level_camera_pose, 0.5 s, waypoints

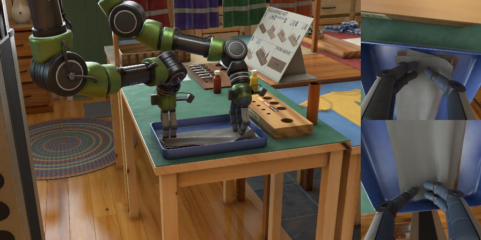R -55 562 1330, 0 100 -2, 23 -2 -97, 12, tips 0 -15 145, 12 14 147, -12 14 147. L 173 564 1367, -1 100 2, 24 2 -97, 12, tips 0 15 145, 12 -15 146, -12 -14 146. Base. Camera 1389, -1 36 93, 100 3 0
R486641582500600498523498403012t500500500i500500500m500500500 L543641592499600502524502403012t500500500i500500500m500500500 B500500500

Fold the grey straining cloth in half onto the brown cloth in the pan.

R487641584500600498523498403013 L544641590499600502524502403013t500501500i500501501
